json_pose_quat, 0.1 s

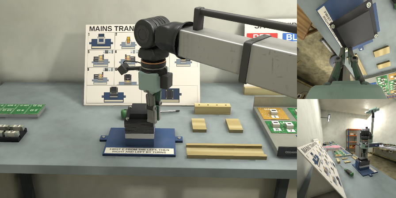R 602 -488 104, 0 0 -100, -42 -91 0, 8. Base. Camera 566 285 505, 6 -91 -41, -100 -6 -2
{"arm": {"position": [0.602, -0.488, 0.104], "rotation": [0.002, 0.977, -0.214, 0.002], "gripper": 0.008}, "base": [0.000, 0.000, 0.000]}

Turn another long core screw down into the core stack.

{"arm": {"position": [0.607, -0.484, 0.104], "rotation": [0.002, 0.851, -0.525, 0.001], "gripper": 0.000}}
